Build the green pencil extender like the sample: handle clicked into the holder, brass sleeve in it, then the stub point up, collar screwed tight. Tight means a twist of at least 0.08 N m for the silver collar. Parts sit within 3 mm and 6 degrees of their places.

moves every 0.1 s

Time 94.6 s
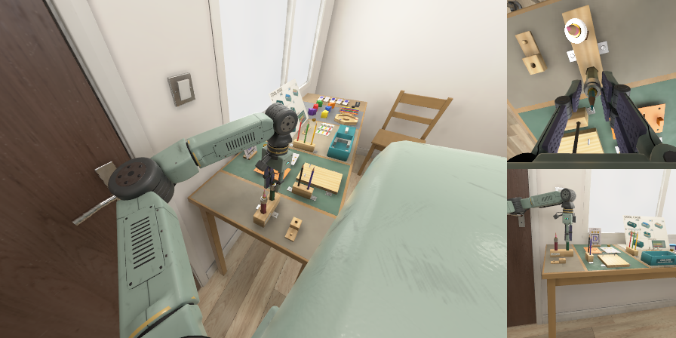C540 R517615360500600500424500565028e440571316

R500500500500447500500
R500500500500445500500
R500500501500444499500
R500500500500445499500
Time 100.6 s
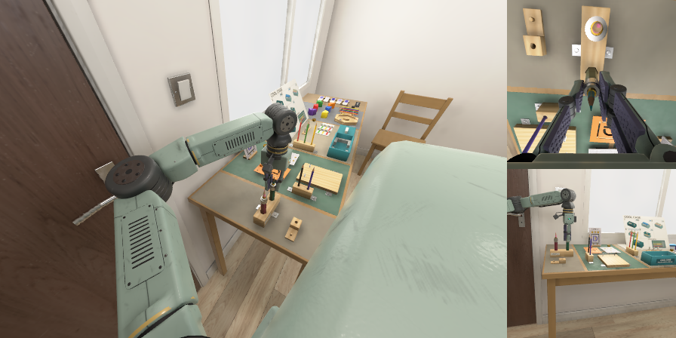C540 R516615360500600500416500554021e440570315

R500499500500532501507
R500500500500507501500
R500500500500478500500
R500500499500456500500
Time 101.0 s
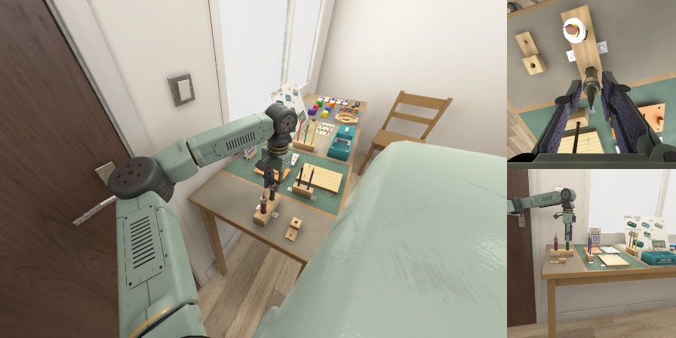C540 R516615361500600500425500566028e440571316

R500500499500445500500
R500500500500444500500
R500500501500445500500
R500500500501444500500
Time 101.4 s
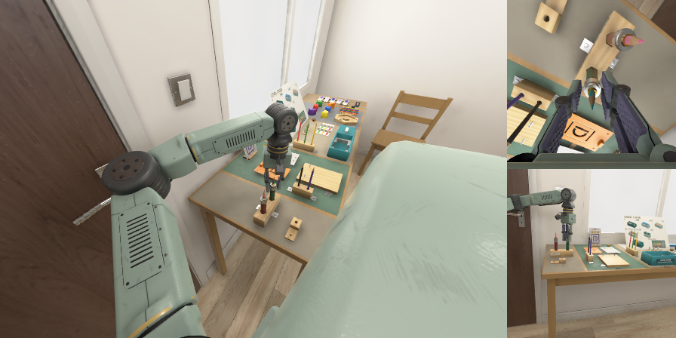C540 R516615361499600499401499489028e440566315

R500500500501445499500
R500500500500445499500
R500500500500445500500
R500500500500445500500
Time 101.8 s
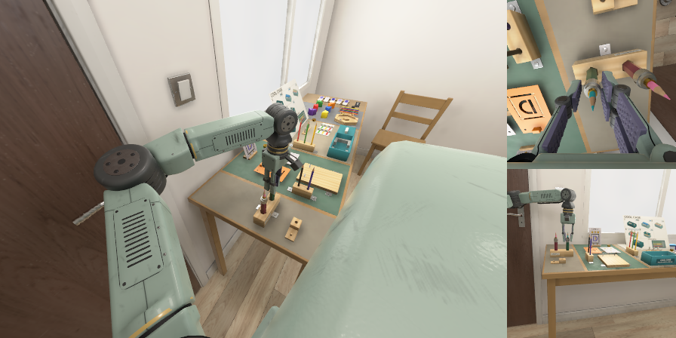C540 R517615360500600500441500419028e440561313

R500500500500445500500
R499500500500444500500
R500500500501445499500
R500500500501445500500e500496498
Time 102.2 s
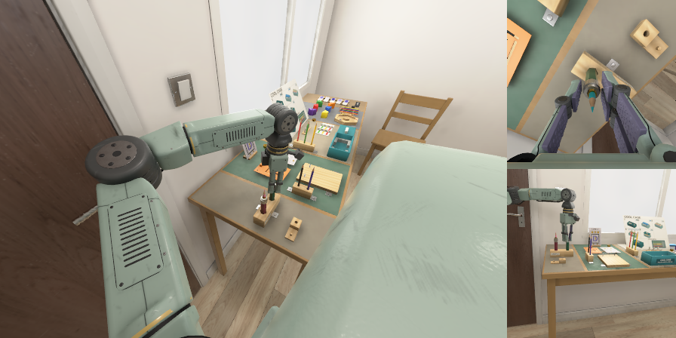C540 R516615361500600500520500402028e441556312

R500499500500444500500
R500500500500445499500e500497499
R500500500500444500500e499504501
R500500500500444500500
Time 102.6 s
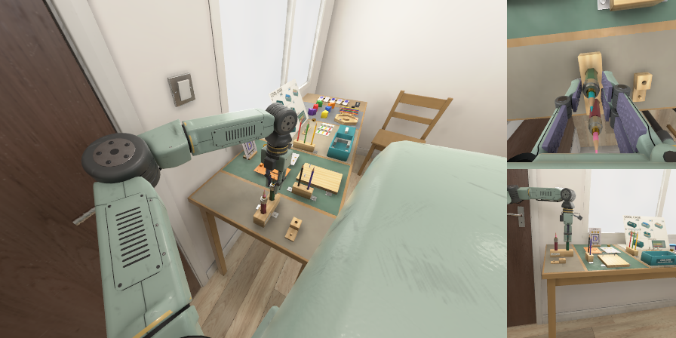C540 R516614361500600500586500449028e441556312

R500500500500445500500e500500500
R500499500501445500500e499503501
R500501500500445500500
R500500500500445500500e500502501
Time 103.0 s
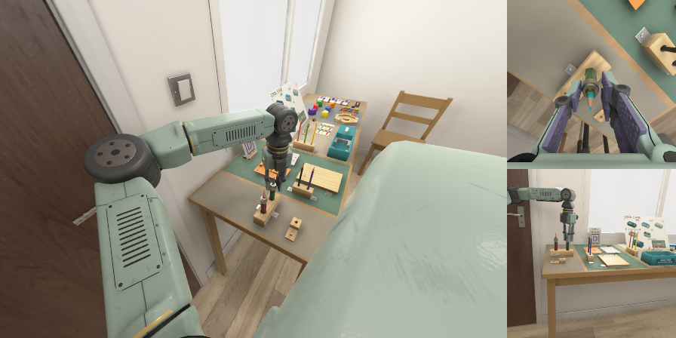C540 R516615360500600500595500530028e441555311

R500499500500445500500
R500500500500444500500e500498499
R500500500501444500500e499504501
R500501500501445500500
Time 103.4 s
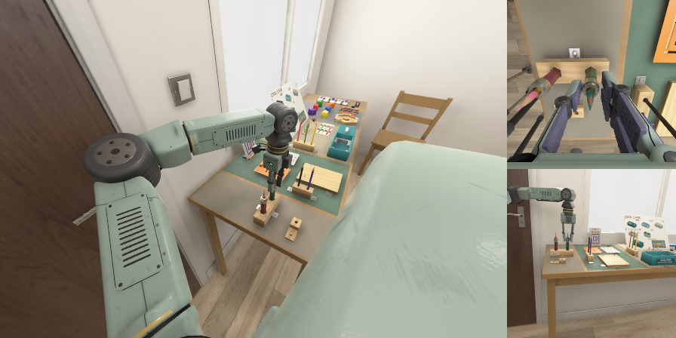C540 R516614361500600500543500590028e441556312

R500501500500444500500
R500499500500449500472
R500499500500467499500e500494497
R500500500500486499500
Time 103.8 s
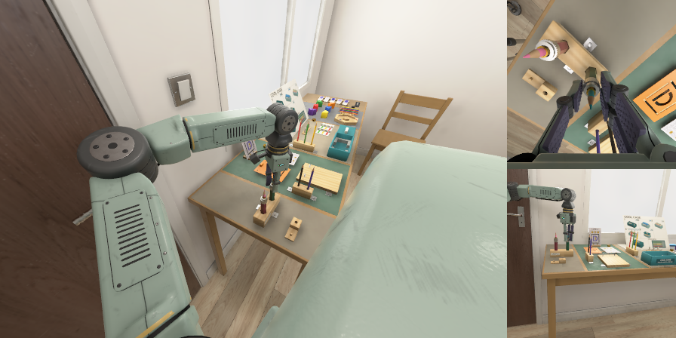C540 R516614361500600500475500597022e441552310

hold
hold
hold
hold
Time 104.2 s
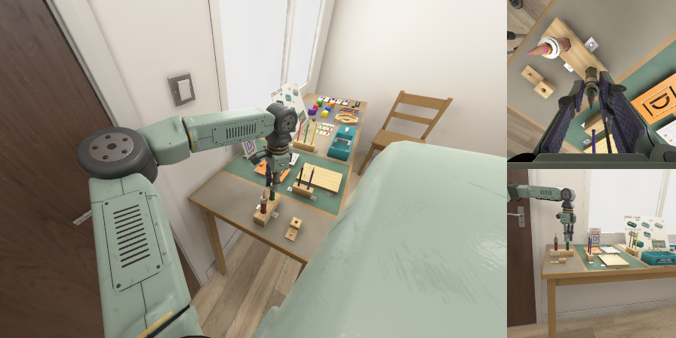C540 R516614360500600500472500596021e441552310

R500500500500523500500
R500500500500547500500
R500500500500556500500
R500500501500556500500
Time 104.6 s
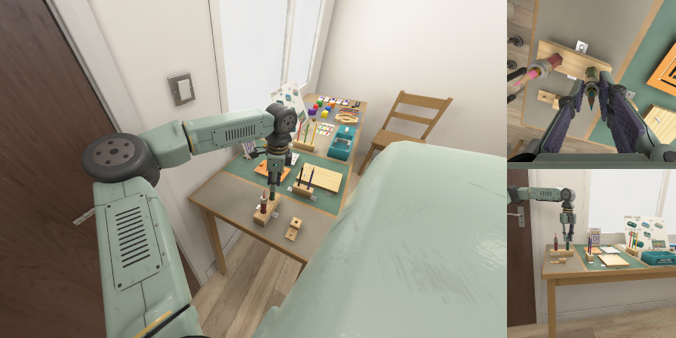C540 R516614360500600500526500596021e440556311

R500500501500555501500
R500500501500556500500e499515505
R500500501500556500500
R500500501500555500500
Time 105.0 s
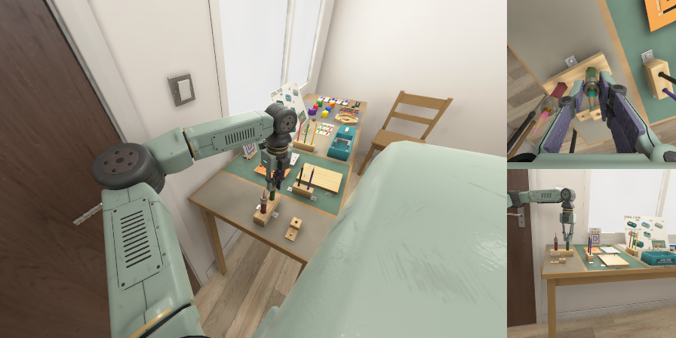C540 R516615360500600499590500544021e440562313

R501500501500555500500
R501500501500556500500
R501500501500556500500
R501500501500556500500e501513504
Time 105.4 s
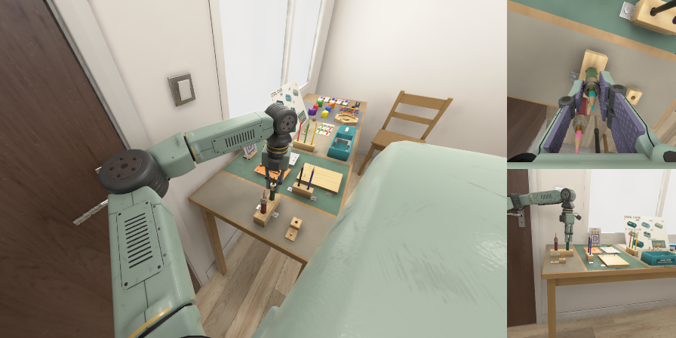C540 R516615360500600500593500464021e440566315

R501500501500556500500
R502500501500555500500e500501500
R502500501500556500500e501494499
R502500501500557500500
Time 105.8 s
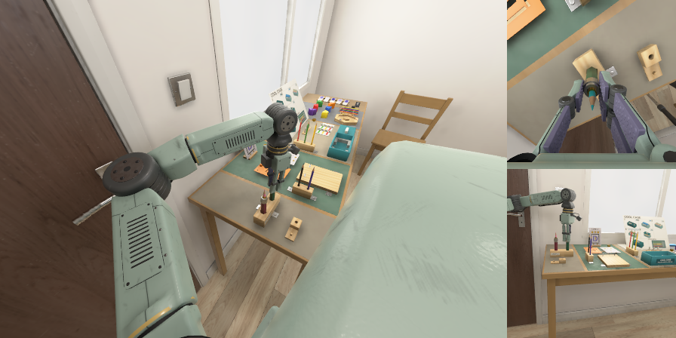C540 R516615360499600500537500407021e440567315

R502500500500557499500
R502500500500556499500
R502500500500557500500e499494498
R502500500500556500500
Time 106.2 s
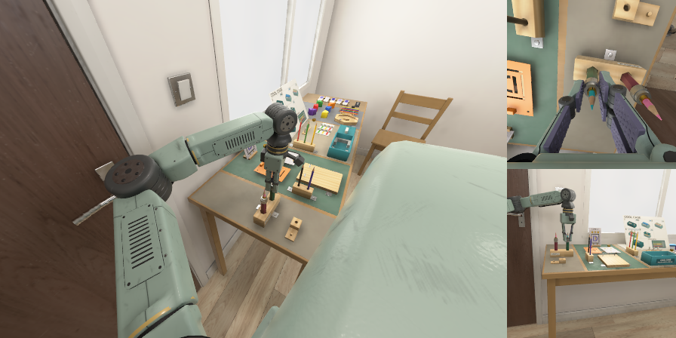C540 R516615360499600500454500411021e440568315

R502500500499555500500
R501500500499556500500e500504501
R501499499500556500500e499494498
R501499499500557500500
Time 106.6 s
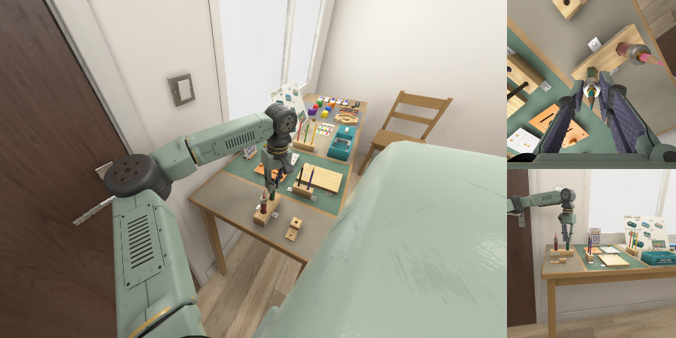C540 R516615361500600500403500474021e440568315

R501499500499555500500
R501499500499555500500
R501499500500556500500
R500499500500552500510
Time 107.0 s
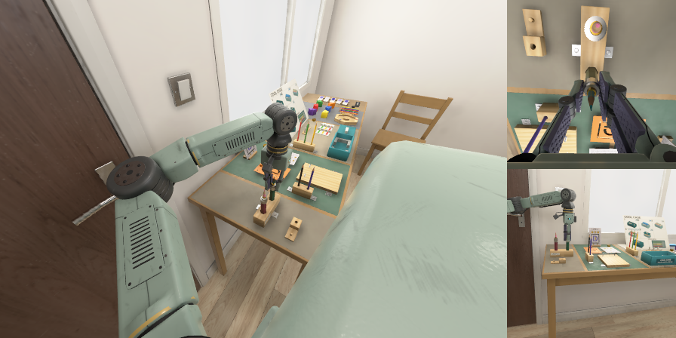C540 R516615360500600500417500555021e440571316

R500499500500531500507
R500500500500506500500
R500500500500477500500
R500500500500455500500
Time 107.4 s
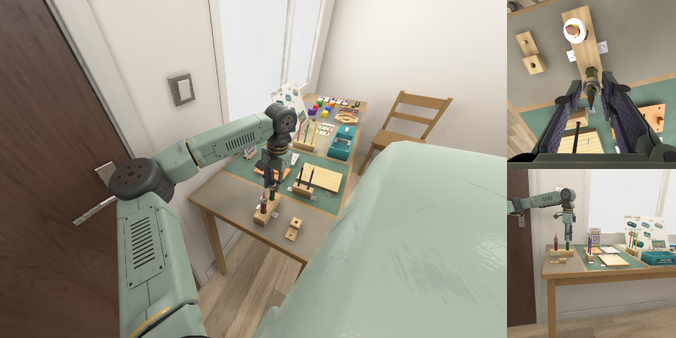C540 R516614361500600500424500565028e440571316

R500500500500446500500
R500500499500444500500
R500500500500443500500
R500500500500445500500
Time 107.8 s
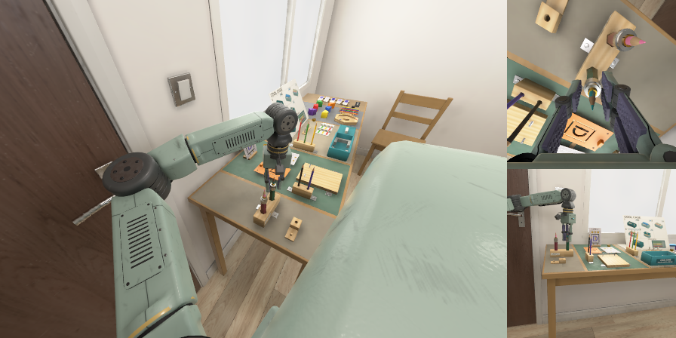C540 R517614360500600500401500489028e440567315

R500500500500444500500
R500500500500445500500
R499500500500444500500
R499500500501443500500
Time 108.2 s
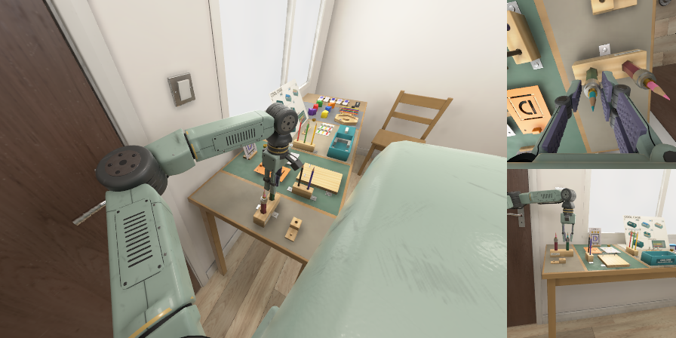C540 R516615360499600500442499419028e440562314

R500500500501444500500
R500500500500445499500
R500500500500444499500
R500500500500448500472
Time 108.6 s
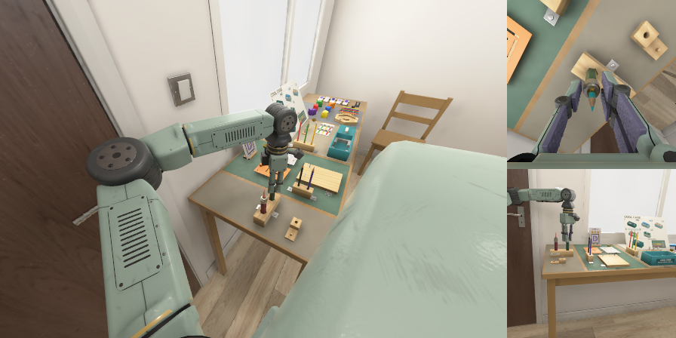C540 R516615360500600500521500402028e440557312

R501500500500466500500
R500500500500490500500
R500500500500518500500
R500500500500539500500
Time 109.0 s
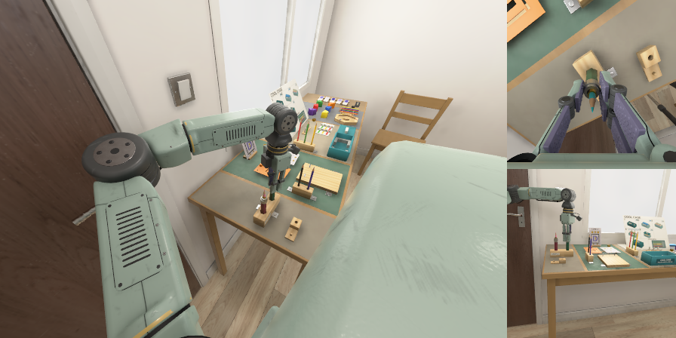C540 R516615361500600500539500408022e441555312

R500500500500547500500
R500500500500548500500
R500500500500549500500
R500500500500549500500
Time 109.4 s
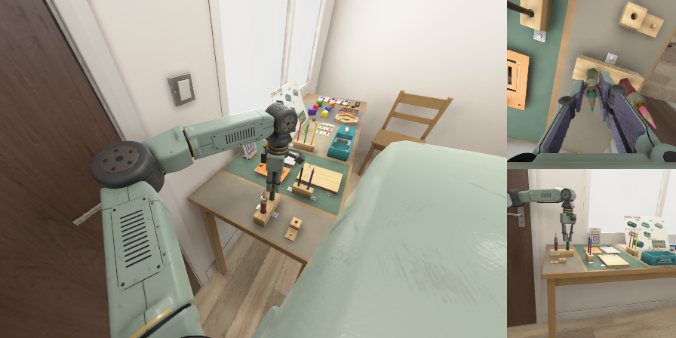C540 R517615360500600500469500405021e440561313

R500500500500549500500
R500500501500550500500
R500499501500548500500
R500499501500549500500
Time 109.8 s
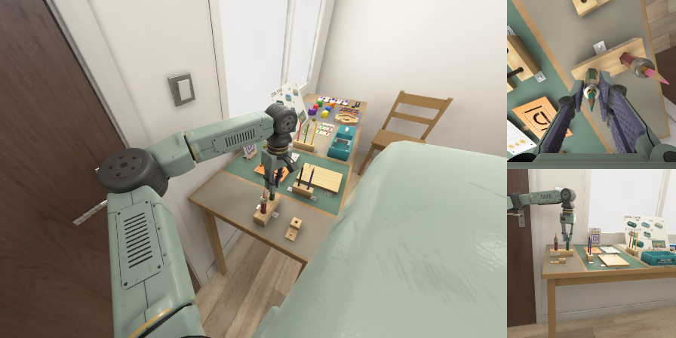C540 R516615360500600499413500451021e440565314

R500499501500548500500
R500499501501545500500
R501499501501528500500
R501499501500511500500
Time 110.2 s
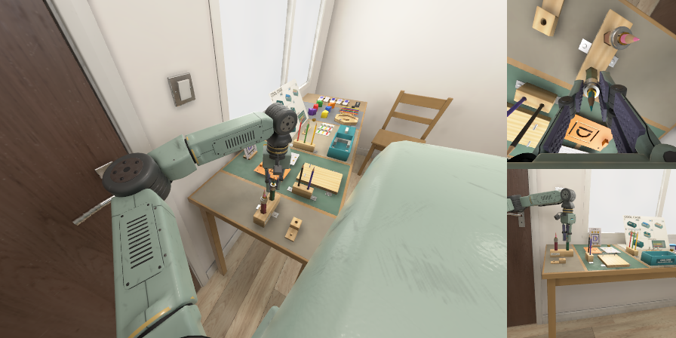C540 R516615360500600500400500508021e440568315

hold
hold
R500499500501514500500
R500499500500527500500
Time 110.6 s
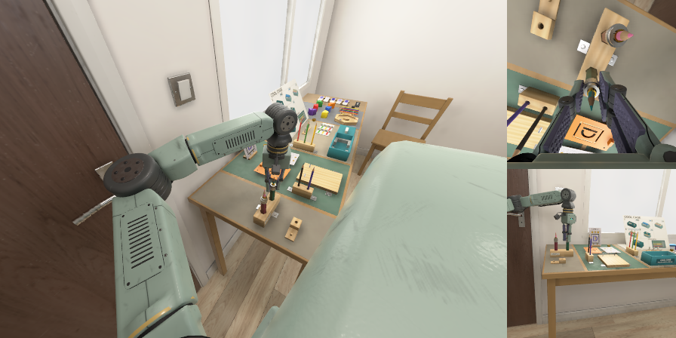C540 R516615360500600500402500519021e440569315

R501500500500520500500
R501500501500507500500
hold
hold
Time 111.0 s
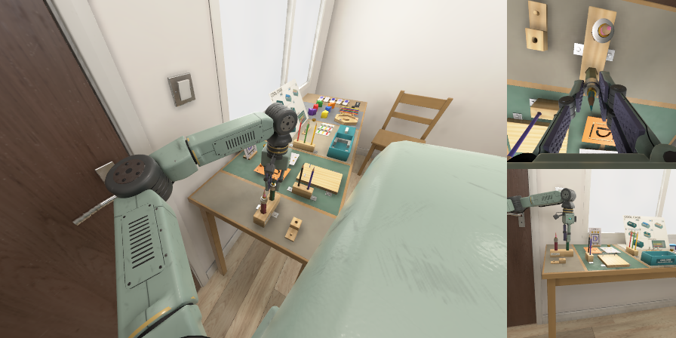C540 R516615360500600500406500535021e440569316

R501500500500501500519
hold
hold
hold
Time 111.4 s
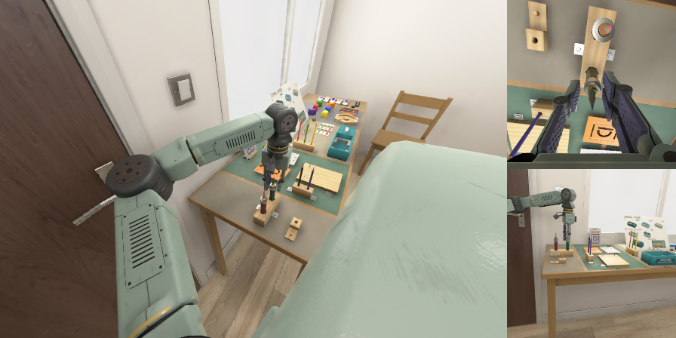C540 R517615360500600499407500536036e440569316

hold
hold
R500492500e500491498
R500479500e501475494
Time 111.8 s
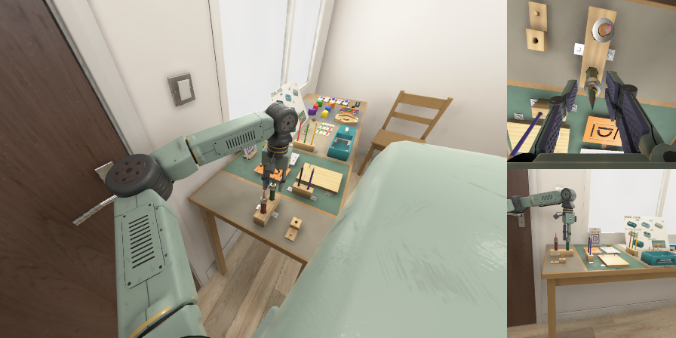C540 R517613360500600499407500536040e440568315

R500464500e504470494
R500454500
R500448500500500500525
R500446500
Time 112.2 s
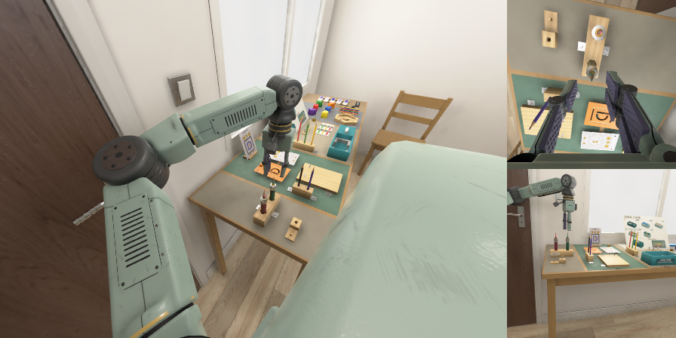C540 R516595360500600500407500536042e443556313

R500453500
R500467500
R500482500
R500493500
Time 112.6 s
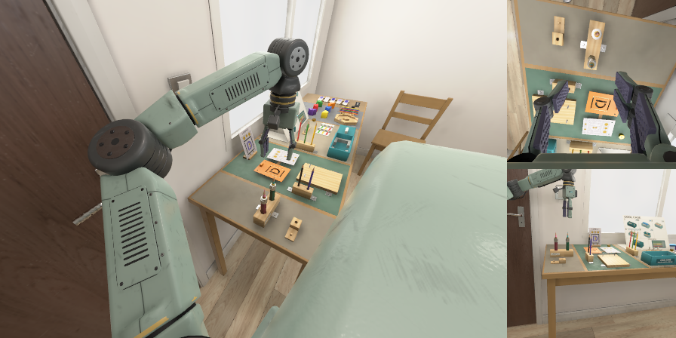C540 R517579360500600500407500536065e447549312

R500499500
hold
R500500500
hold
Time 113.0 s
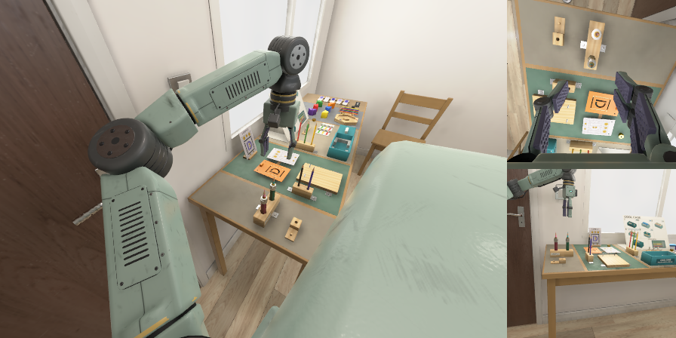C540 R517579360500600500407500536065e447549312

hold
hold
hold
hold
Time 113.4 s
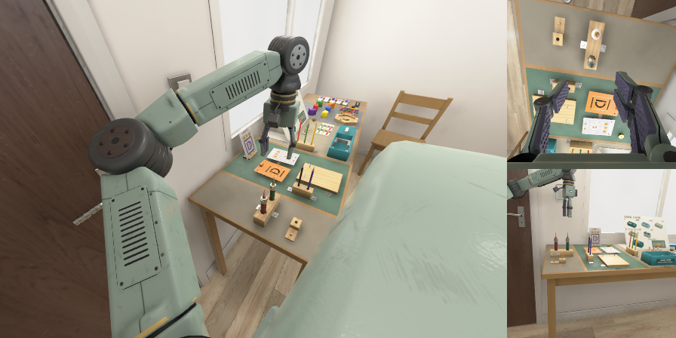C540 R517579360500600500407500536065e447548312

done
